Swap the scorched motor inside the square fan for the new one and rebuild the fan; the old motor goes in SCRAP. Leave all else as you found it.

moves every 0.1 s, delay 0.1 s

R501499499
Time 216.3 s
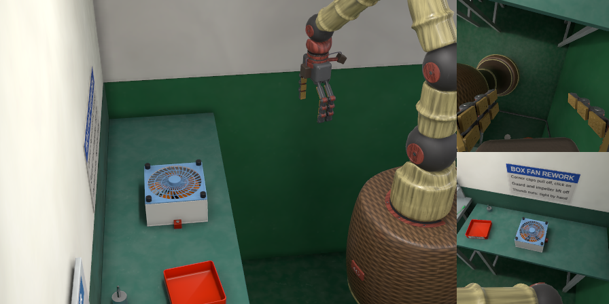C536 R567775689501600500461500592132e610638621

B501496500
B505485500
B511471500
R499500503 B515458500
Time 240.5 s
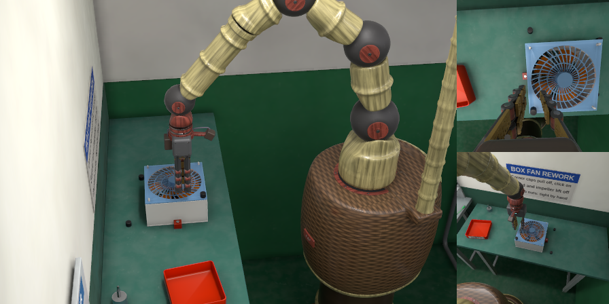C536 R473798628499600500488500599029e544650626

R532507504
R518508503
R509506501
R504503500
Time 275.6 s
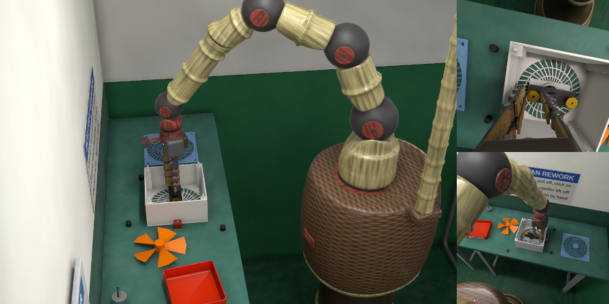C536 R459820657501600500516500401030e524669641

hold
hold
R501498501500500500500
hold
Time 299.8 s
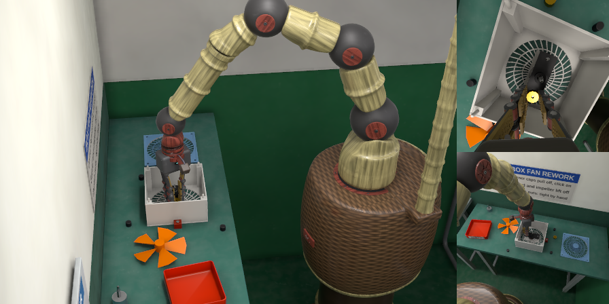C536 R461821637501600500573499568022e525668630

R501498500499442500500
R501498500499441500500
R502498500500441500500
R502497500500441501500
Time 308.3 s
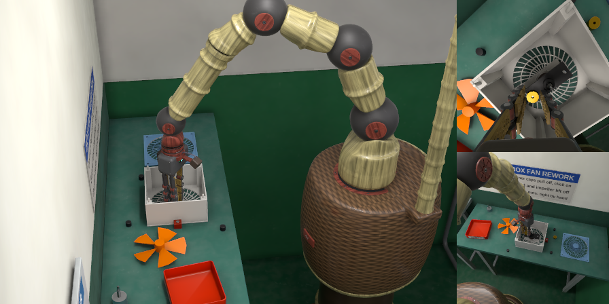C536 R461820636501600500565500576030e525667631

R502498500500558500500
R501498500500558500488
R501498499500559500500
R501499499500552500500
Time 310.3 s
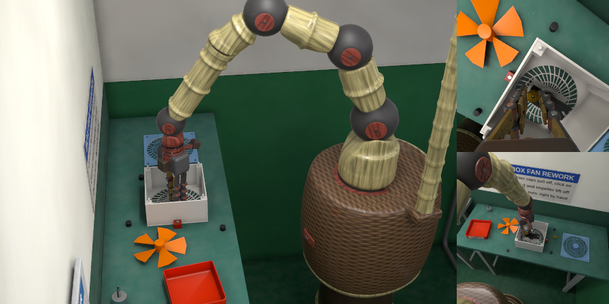C536 R461820636501600500419500559022e525667631

R501497500500442500500
R501497500500441500500
R501497500500441500500
R501497500500445500510
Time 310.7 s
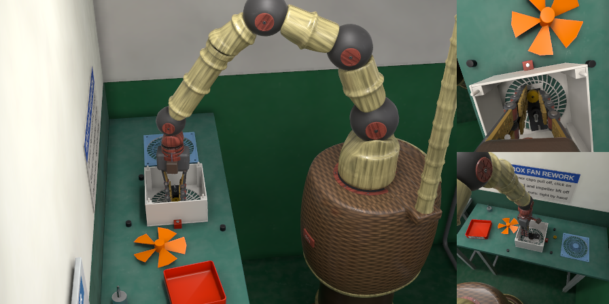C536 R461820636501600500402501480022e525667631

R501497500500464500507
R501497500500485500500
hold
hold
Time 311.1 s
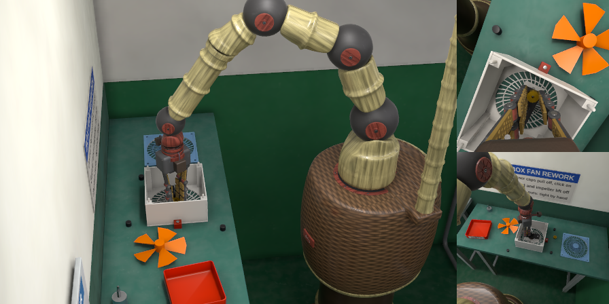C536 R461820637501600500419501441028e525667631

R502499499500500500500
hold
hold
hold
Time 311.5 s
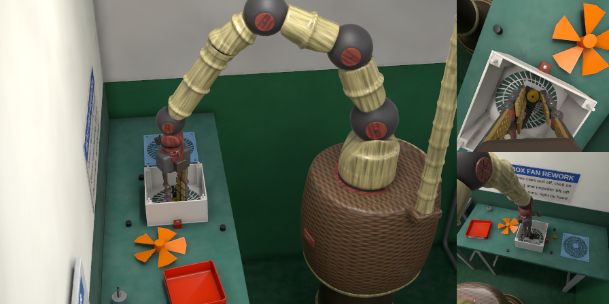C536 R461820637501600500419501441030e525667631

R501498500500523500500
R501498500500546500500
R501499500500558500500
R502499499501559500500
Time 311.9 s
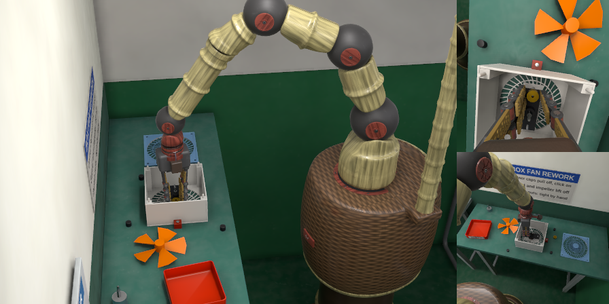C536 R461820637501600500401501488030e525667631

R502498499501559500500
R501498499500559500500
R501498500500559500500
R501499500500559500500
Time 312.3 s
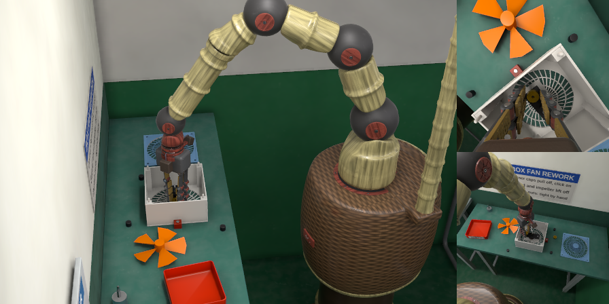C536 R461820636501600500425501566030e525667631

R501498500501558500500
R501498499500558500500
R501498499500559500500
R502498500500559500500
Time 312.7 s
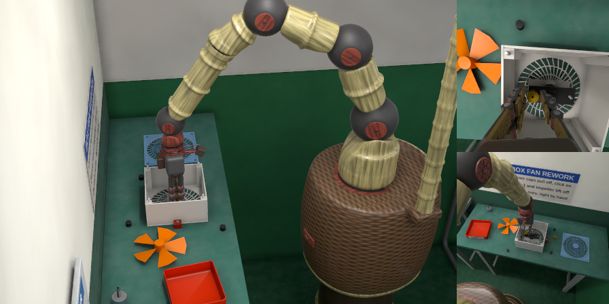C536 R461820636501600500497500600030e525667631

R502498500500559500500
R501498500500559500500
R501498499500559500500
R501498499501558500500
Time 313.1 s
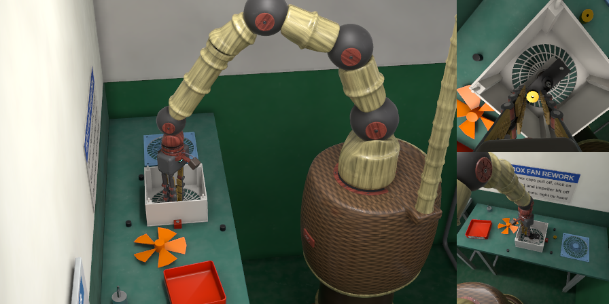C536 R461820637501600500572500569030e525667631

R501498499500558500500
R501499500500559500489
R501499500500559500500
R502498500500551500500
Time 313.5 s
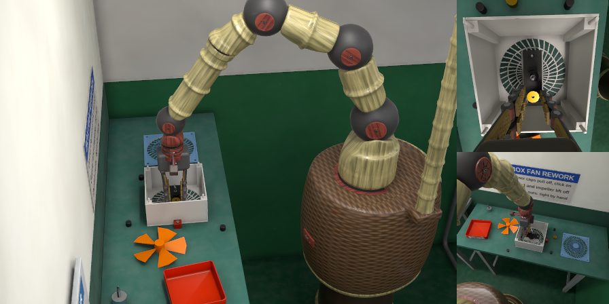C536 R461820637501600500600499494030e525667631

R501498499500513500500
R502498499500471500500
R501498499500446500500
R501498500500441500500
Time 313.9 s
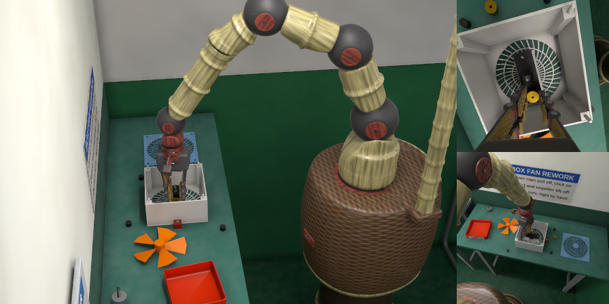C536 R461820637501600500599499513023e525667631

R501498500500441500500
R501498500500441500494
R501498500500441500500
R501498500499441500500
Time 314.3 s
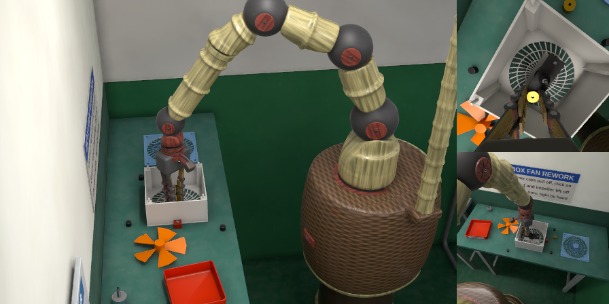C536 R461820636501600500557499582023e525667630

R501498500499442500500
R502498500500442501500
R502498500500441501500
R502498500500441500500
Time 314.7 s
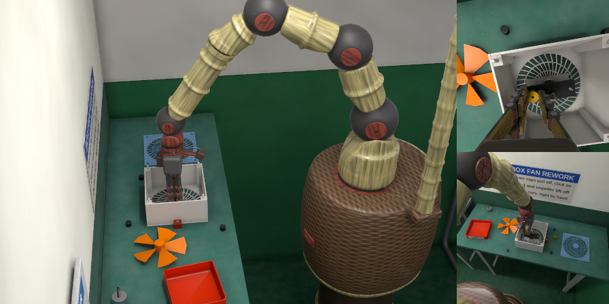C536 R461820636501600500479500598022e525667631

R502498500500441500500
R502498500500441500500
R502498500500441500500
R501498500500441500500
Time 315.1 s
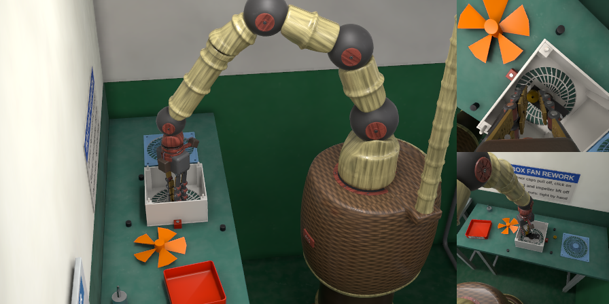C536 R461820636501600500413500550022e525667630

R501498500500442500500
R501498500500442500500
R501498500500441500500
R501498500500445500510
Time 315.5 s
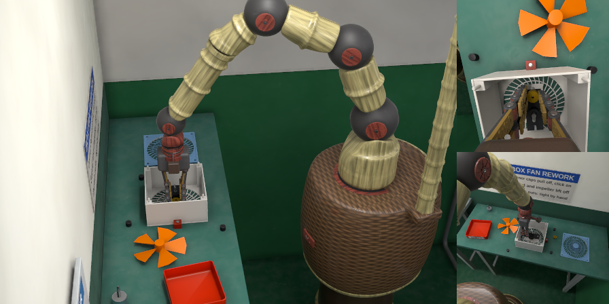C536 R461820636501600500405501470022e525667630

R501498500500464500508
R501498500500485500500
hold
hold
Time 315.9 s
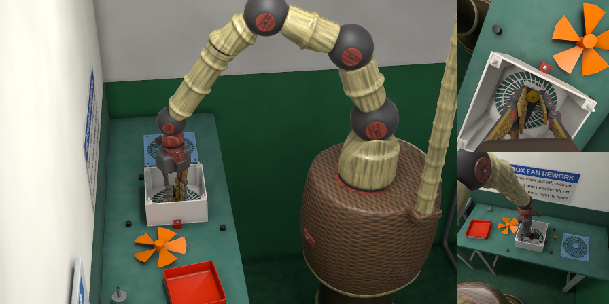C536 R461820637501600500419501441030e525667630

hold
R502498499500500500500
hold
R501498500
R501498500
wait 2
R501498499500523500500
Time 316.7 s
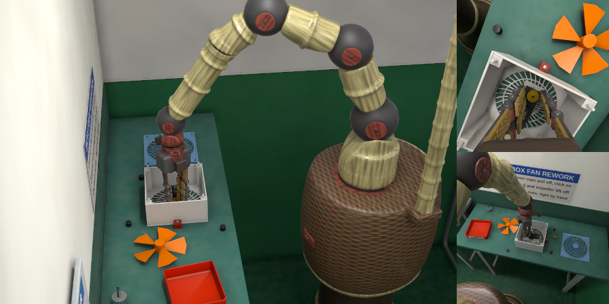C536 R461820637501600500419501441030e525667630

R501499499500546500500
R501499500500558500500
R502499500500558500500
R501498500500559500500
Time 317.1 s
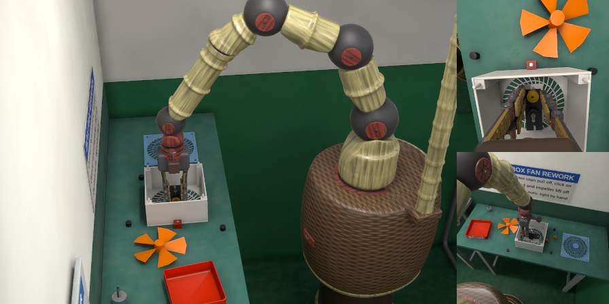C536 R461820637501600500400501509030e525667631

R501498499500559500500
R501498500500559500500
R502498500500559500500
R502498500500559500500
